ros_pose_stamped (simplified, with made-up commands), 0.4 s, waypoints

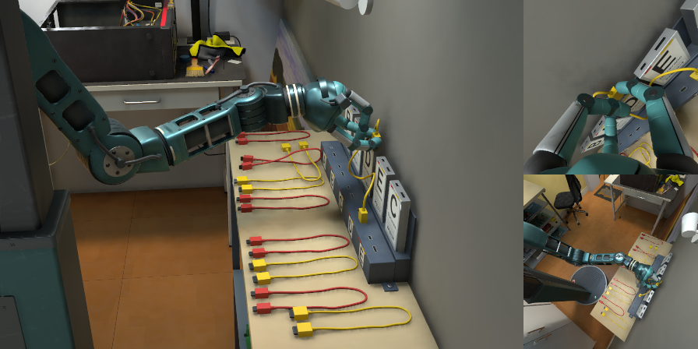R 258 -612 179, -2 -86 -50, 3 50 -86, 21, tips 0 22 124, 16 9 151, -14 8 150. Base. Camera -807 -290 688, 87 -9 -48, -10 -99 0
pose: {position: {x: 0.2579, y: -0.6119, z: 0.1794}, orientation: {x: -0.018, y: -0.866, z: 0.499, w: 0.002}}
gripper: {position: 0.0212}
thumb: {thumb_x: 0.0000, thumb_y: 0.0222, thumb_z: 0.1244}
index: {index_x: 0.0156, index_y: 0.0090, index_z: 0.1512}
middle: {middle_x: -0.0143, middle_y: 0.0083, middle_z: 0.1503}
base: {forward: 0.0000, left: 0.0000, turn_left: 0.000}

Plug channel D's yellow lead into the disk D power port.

pose: {position: {x: 0.2578, y: -0.6133, z: 0.1656}, orientation: {x: -0.018, y: -0.870, z: 0.493, w: 0.003}}
gripper: {position: 0.0061}
thumb: {thumb_x: 0.0000, thumb_y: 0.0217, thumb_z: 0.1239}
index: {index_x: -0.0060, index_y: -0.0038, index_z: 0.1380}
middle: {middle_x: 0.0068, middle_y: -0.0037, middle_z: 0.1374}
